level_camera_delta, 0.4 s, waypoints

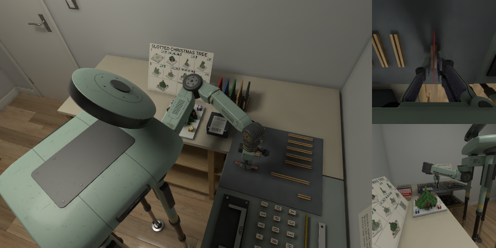R 203 1050 592, -1 100 0, -34 0 -94, 14. Base. Camera 1097, -7 77 63, 100 9 0

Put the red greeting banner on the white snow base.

R500506500500500500500 B500500500
